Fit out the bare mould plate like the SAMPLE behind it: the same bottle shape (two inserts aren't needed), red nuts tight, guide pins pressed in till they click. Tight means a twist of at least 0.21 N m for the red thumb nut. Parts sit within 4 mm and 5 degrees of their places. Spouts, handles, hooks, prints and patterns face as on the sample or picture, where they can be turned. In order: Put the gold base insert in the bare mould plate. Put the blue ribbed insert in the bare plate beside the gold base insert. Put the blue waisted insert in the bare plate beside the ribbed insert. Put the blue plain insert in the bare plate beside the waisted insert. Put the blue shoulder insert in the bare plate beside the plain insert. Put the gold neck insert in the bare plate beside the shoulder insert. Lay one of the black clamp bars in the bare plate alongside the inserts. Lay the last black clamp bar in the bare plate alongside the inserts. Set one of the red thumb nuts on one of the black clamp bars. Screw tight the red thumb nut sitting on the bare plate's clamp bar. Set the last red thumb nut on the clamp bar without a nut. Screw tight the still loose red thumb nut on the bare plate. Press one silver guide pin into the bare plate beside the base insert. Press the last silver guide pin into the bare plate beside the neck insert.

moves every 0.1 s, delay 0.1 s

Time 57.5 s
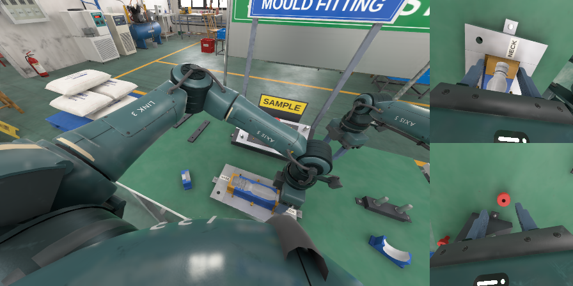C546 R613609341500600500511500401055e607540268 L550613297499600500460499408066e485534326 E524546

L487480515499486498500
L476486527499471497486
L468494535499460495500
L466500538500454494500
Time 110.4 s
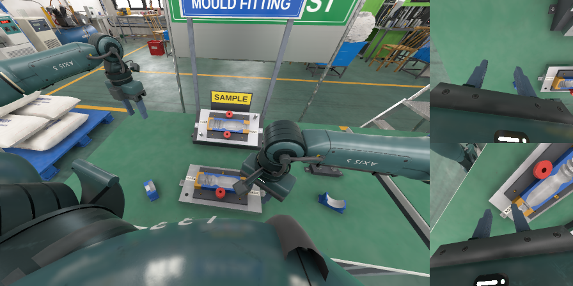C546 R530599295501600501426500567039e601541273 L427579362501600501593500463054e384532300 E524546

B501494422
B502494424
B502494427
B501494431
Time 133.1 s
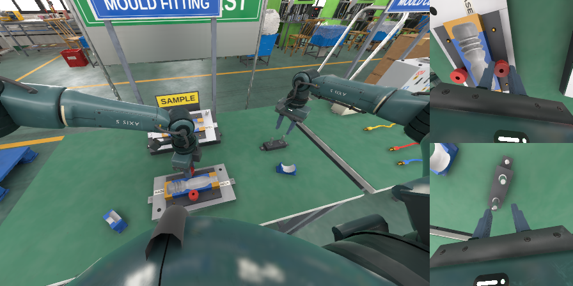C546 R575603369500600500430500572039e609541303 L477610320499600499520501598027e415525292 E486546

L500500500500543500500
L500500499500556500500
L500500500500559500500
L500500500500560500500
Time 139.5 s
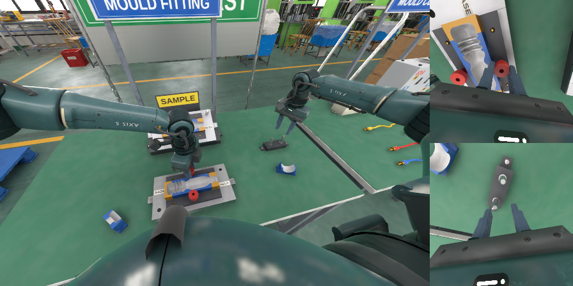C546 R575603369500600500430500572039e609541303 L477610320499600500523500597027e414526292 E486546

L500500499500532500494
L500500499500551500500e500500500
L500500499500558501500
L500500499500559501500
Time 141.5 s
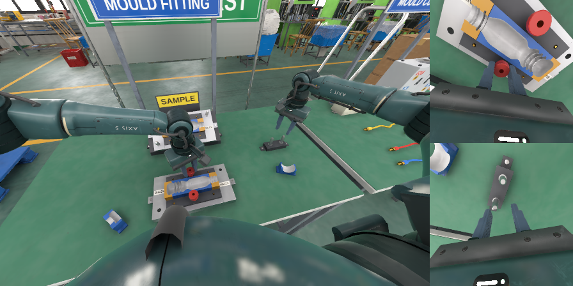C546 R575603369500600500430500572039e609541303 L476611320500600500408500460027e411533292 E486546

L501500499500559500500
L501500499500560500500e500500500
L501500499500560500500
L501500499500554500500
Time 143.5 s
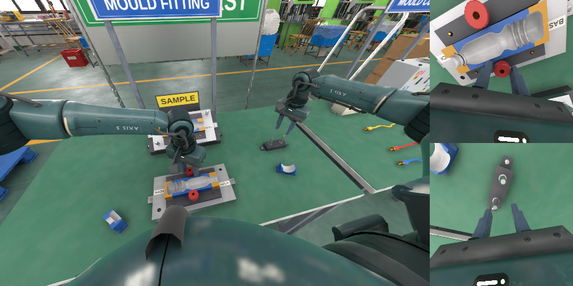C546 R575603369500600500430500572039e609541303 L477610320500600499401500514036e411532292 E486546

L500500500500441500500
L500500500500441499500e501495500
L500500500500441499500
L500500500500441500500
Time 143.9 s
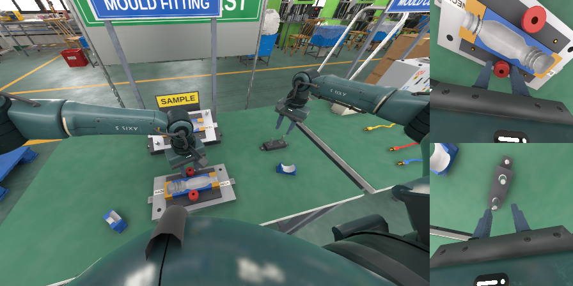C546 R575603369500600500430500572039e609541303 L476610320501600500426501432036e411531292 E486546

L500500499500440500500
L500500500500440500500
L500500500500441499500
L500500500500441499500
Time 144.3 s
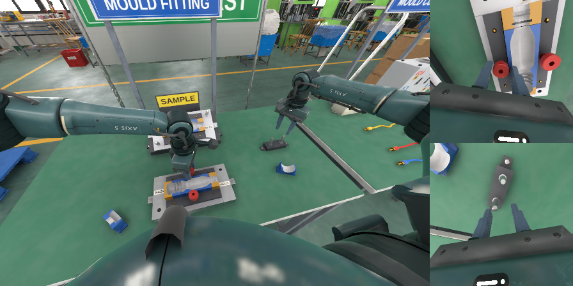C546 R575603369500600500430500572039e609541303 L476610320500600501506501400036e411531292 E486546

L500500500500441500500e501495500
L500500500500440500500
L500500500500440500500
L500500499499441499500
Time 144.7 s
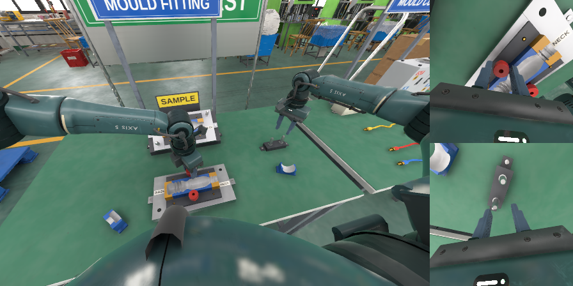C546 R575603369500600500430500572039e609541303 L476611320500600501581501442036e412530292 E486546

L501500500500441499500e502494500
L501500500500440500500
L500500500500441500500
L500500500500441500500
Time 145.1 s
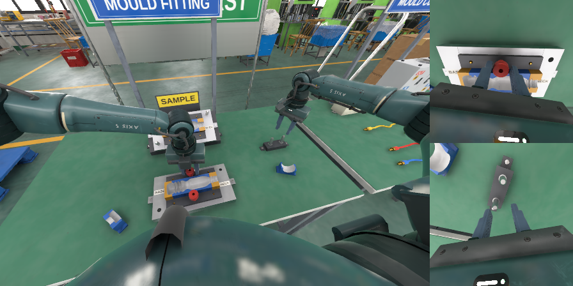C546 R575603369500600500430500572039e609541303 L477610320499600500597501526036e413528292 E486546

L500500500499440500500
L500500500499441499500
L500500500500453500500e502494500
L500500500500468500486
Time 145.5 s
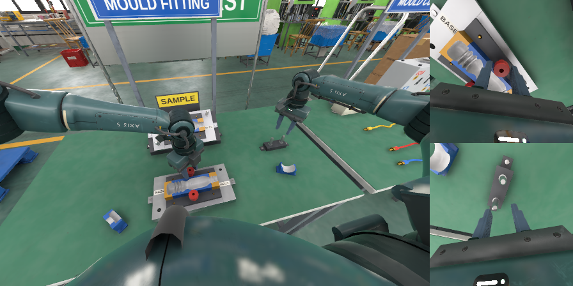C546 R575603369500600500430500572039e609541303 L477610320500600499543501590036e414526292 E486546

L501500501500482500500
hold
L500500500
L500500500500502500500
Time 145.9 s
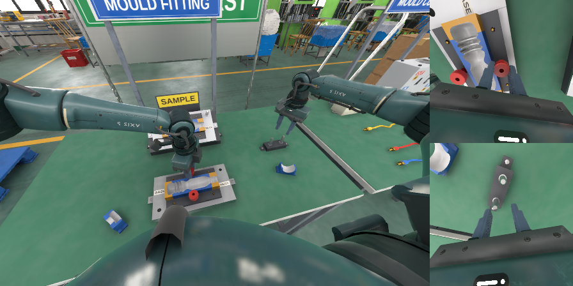C546 R575603369500600500430500572039e609541303 L477611320499600499522501598027e414526292 E486546

L500500500500520500494
L500500500500543500500
L500500500500556500500
L500500500500559500500
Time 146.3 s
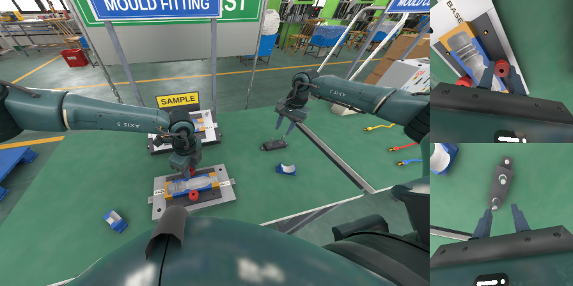C546 R575603369500600500430500572039e609541303 L477611320499600499560501580027e414528292 E486546

L500500500501560500500
L500500500501560500500e500501500
L500500500501559500500
L500500501501559500500
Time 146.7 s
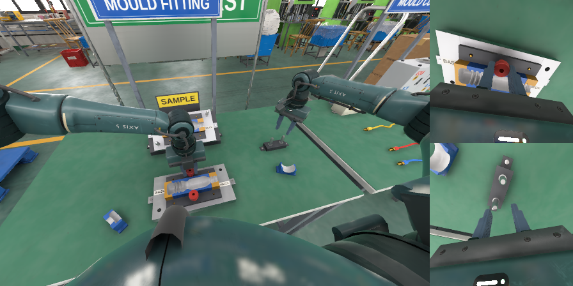C546 R575603369500600500430500572039e609541303 L476611320500600500600500504027e413529292 E486546

L500500501501560500500
L501500501501560500500
L501500501501559500500
L501500500501560500500
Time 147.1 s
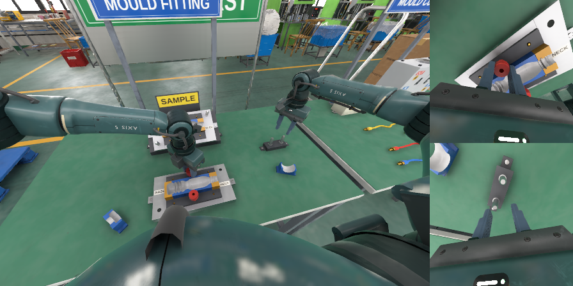C546 R575603369500600500430500572039e609541303 L476611320500600500567500425027e412531292 E486546

L501500500501560500500e500500500
L502500500501560500500
L502500500501560500500
L502500500501560500500
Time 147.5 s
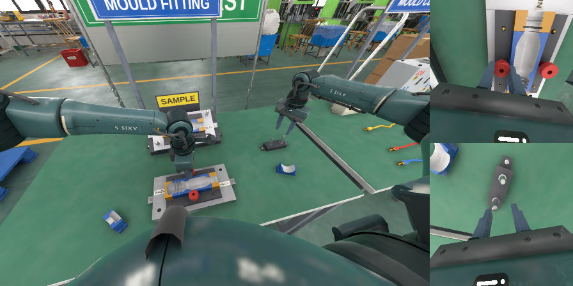C546 R575603369500600500430500572039e609541303 L476611320500600500484500401027e411532292 E486546

L502500499501559500500
L502500499501559499500
L502500499500560499500e500500500
L502500499500560500500
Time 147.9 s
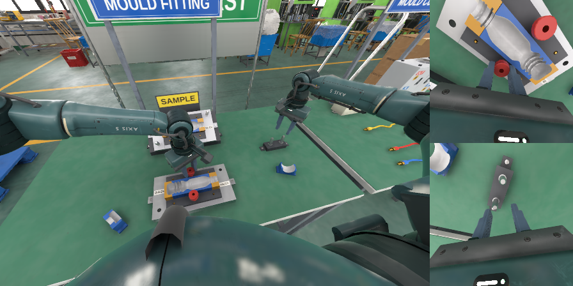C546 R575603369500600500430500572039e609541303 L476611320500600500414500450027e411532292 E486546

L501500499500559500500
L501500498500559500500
L501500498500560500500
L501500498500559500500
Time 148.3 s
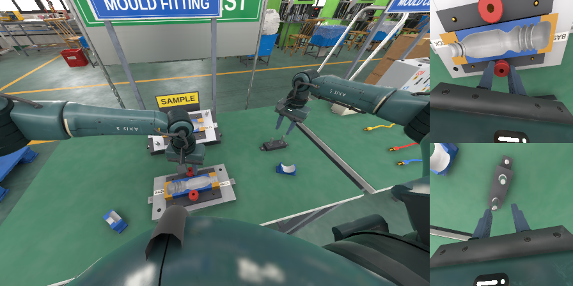C546 R575603369500600500430500572039e609541303 L476611320500600500406500535027e411534292 E486546

L500500498500547500500
L500500499500533500500
L500500499500518500500
hold
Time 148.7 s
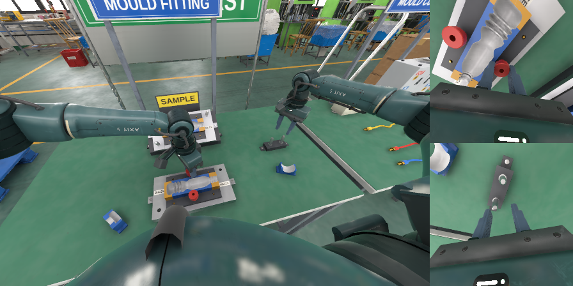C546 R575603369500600500430500572039e609541303 L477611320500600499444501583027e411534292 E486546

L500500499500501500500
hold
L500500499500500500510
L500500499500500500509
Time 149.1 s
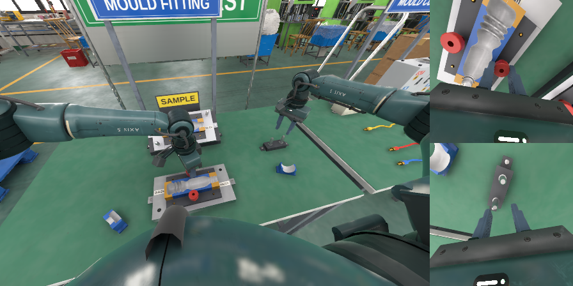C546 R575603369500600500430500572039e609541303 L477611320500600499446501584028e411535292 E486546

hold
hold
L500500500500498500500
L500500500500481500500e501494500
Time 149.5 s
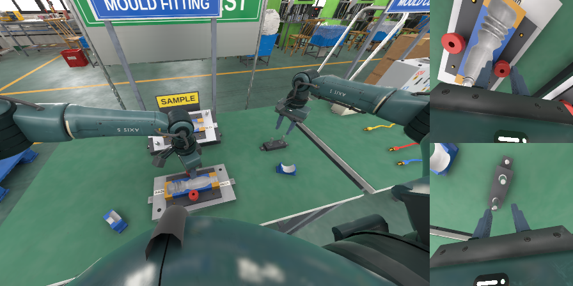C546 R575603369500600500430500572039e609541303 L477611320500600499446501584036e411535292 E486546

L499500500500459500500
L500500500500447500500
L499500501500445500500
L500500501500445500500
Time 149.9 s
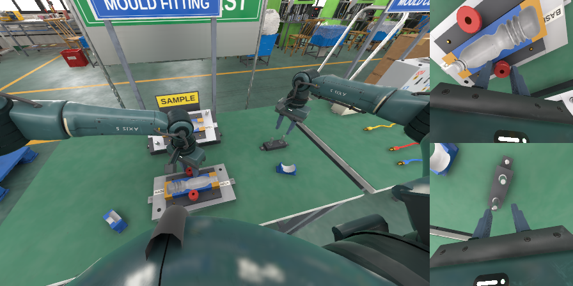C546 R575603369500600500430500572039e609541303 L477611320500600500404501529036e411533292 E486546

L500500500500444500500
L500500500500444500500
L499500500500444499500e501495500
L499500500500444499500
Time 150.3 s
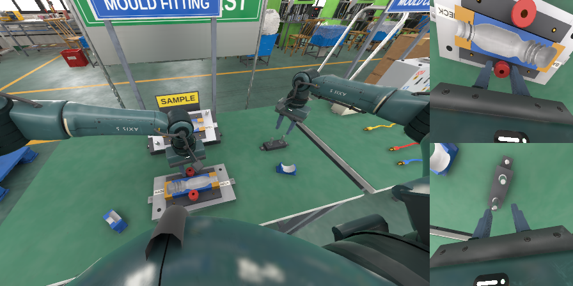C546 R575603369500600500430500572039e609541303 L476611320500600500414500449036e411532292 E486546

L500499499500444499500
L500500499500444500500
L500500500500444500500
L500500500500444500500
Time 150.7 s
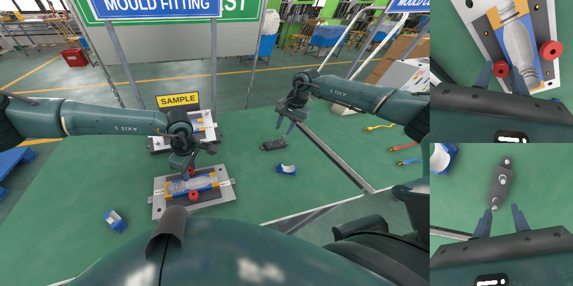C546 R575603369500600500430500572039e609541303 L476611320500600501481501402036e411531292 E486546

L500500500500444499500
L500500500500444499500e501496500
L500500499500444500500
L501500500500444500500
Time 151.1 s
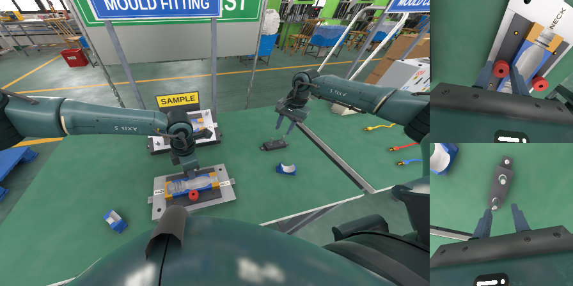C546 R575603369500600500430500572039e609541303 L476611320500600501560501420036e412530292 E486546

L501500500500445499500
L500500500500455499500
L500500499499469500480
L500500500499484500500
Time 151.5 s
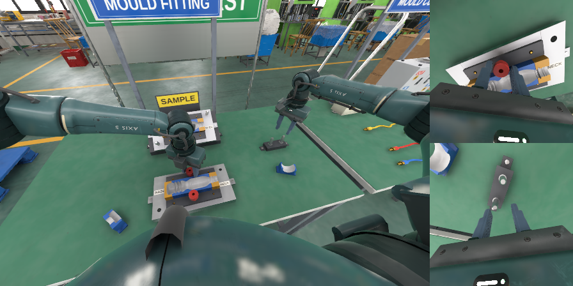C546 R575603369500600500430500572039e609541303 L476611320500600500596501473035e412530292 E486546

L500500500500494500500
hold
L501500500500502500500
L501500500500519500500e501497500
